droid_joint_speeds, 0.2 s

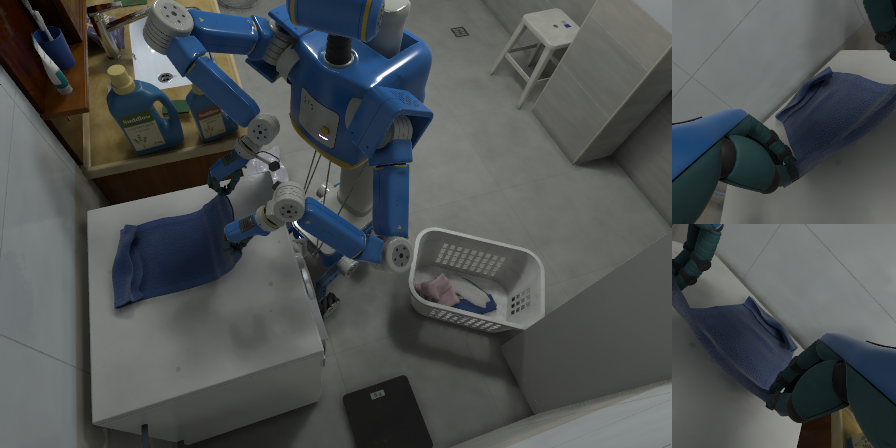R joints 115 38 -99 129 -113 91 -46, 463 -12 955, 18 -6 -98, 93 -31 19, 0, tips 17 40 124, 21 54 125, 5 51 123. L joints 32 45 -14 127 48 -86 25, 542 154 954, 17 -9 -98, -89 42 -19, 0, tips 16 -46 123, 22 -56 124, 5 -53 124. Torso joints 528. Base. Camera 738 655 1909, -38 -34 -86, -72 70 4

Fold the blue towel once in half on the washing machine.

[0.37, 0.28, -0.03, -0.08, -0.01, 0.04, -0.35, 1.00, 0.000, 0.000, 0.000, 0.000, 0.000, 0.000, 0.000, 0.000, 0.000, 0.45, -0.12, 0.07, -0.24, -0.01, 0.11, -0.03, 1.00, 0.000, 0.000, 0.000, 0.000, 0.000, 0.000, 0.000, 0.000, 0.000, -0.004, 0.000, 0.000, 0.00]
